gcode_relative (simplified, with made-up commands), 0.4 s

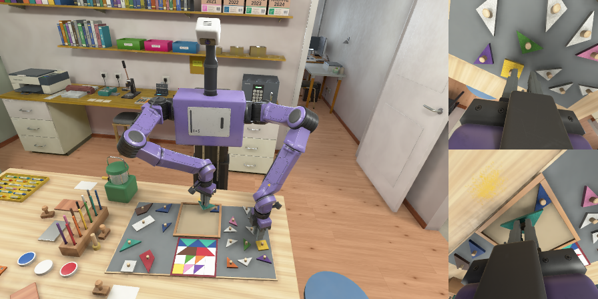R 271 -6 70, 0 0 -100, 49 87 0, 10. L 447 242 62, 0 -1 -100, -94 -35 0, 23. Base. Camera 1161 67 907, -86 1 -51, -1 100 4

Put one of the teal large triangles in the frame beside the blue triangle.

T1 G91 G1 X-12.8 Y13.4 Z-3.2 A-0.1 B-0.1 C10.0 S8.0
T2 G91 G1 X12.5 Y13.2 Z-8.8 A-0.2 B0.4 C5.8 S23.2
